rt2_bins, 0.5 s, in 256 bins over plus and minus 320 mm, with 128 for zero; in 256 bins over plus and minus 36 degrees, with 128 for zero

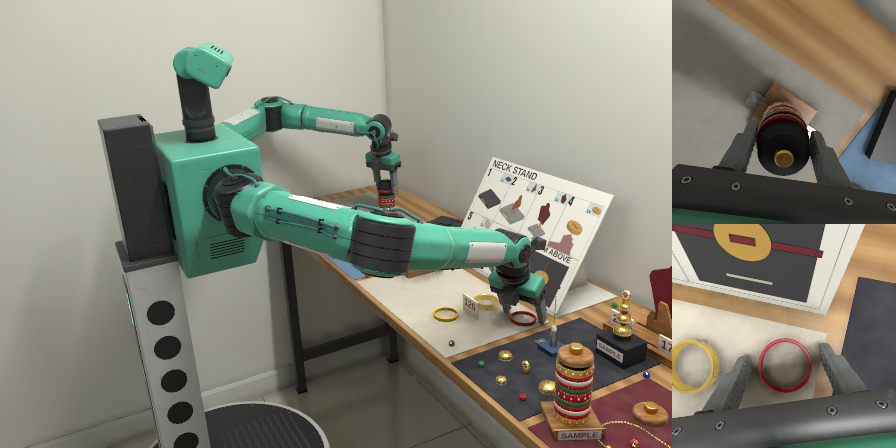R 617 -505 19, 38 16 -91, 38 -92 0, 75. L 688 254 107, 13 6 -99, 38 -92 0, 55. Base. Camera -235 -1471 732, 36 86 -36, 91 -41 -7

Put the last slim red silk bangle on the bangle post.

0 128 128 127 128 126 128 128 128 128 126 128 128 128 128 128 128 128
